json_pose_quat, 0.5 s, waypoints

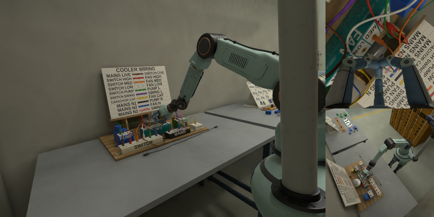R 747 42 930, 82 30 -49, 46 18 87, 1, tips 0 -8 129, 8 1 134, -8 2 134. Base. Camera -175 567 1227, 82 -53 -22, -55 -83 -6
{"arm": {"position": [0.747, 0.042, 0.930], "rotation": [0.291, 0.491, 0.709, 0.413], "gripper": 0.001, "thumb": [0.000, -0.008, 0.129], "index": [0.008, 0.001, 0.134], "middle": [-0.008, 0.002, 0.134]}, "base": [0.000, 0.000, 0.000]}

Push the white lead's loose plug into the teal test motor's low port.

{"arm": {"position": [0.746, 0.044, 0.915], "rotation": [0.296, 0.488, 0.711, 0.411], "gripper": 0.003, "thumb": [0.000, -0.001, 0.124], "index": [-0.013, -0.008, 0.115], "middle": [0.012, -0.007, 0.116]}}
